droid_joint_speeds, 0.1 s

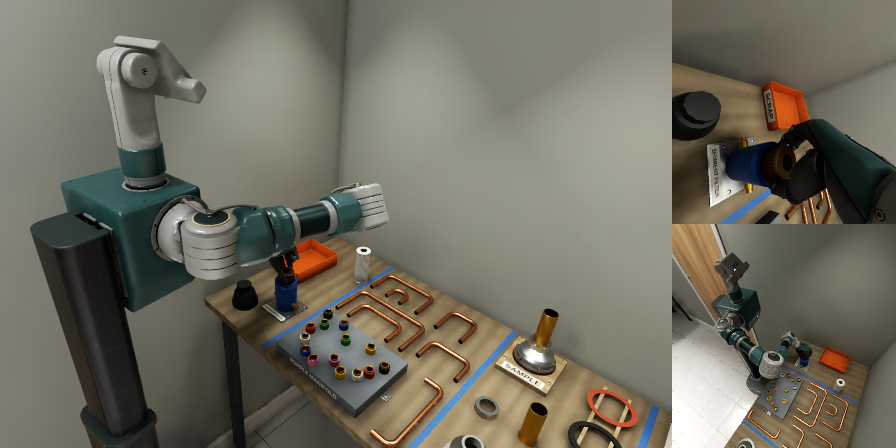R joints 90 21 -122 117 -150 68 -101, 463 25 967, 16 -27 -95, 82 57 -2, 42, tips 15 19 124, 24 76 125, 5 76 125, -10 40 62, -21 39 56. Torso joints 829. Base. Camera -329 -690 1711, 73 50 -47, 59 -81 5

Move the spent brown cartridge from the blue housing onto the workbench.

[0.14, 0.06, 0.06, 0.11, 0.14, 0.02, -0.06, 0.71, 0.000, 0.000, 0.000, 0.000, 0.000, 0.000, 0.000, 0.000, 0.000, 0.001, -0.001, -0.025, 0.000, 0.000, 0.000, 0.001, 0.000, 0.000, 0.00]
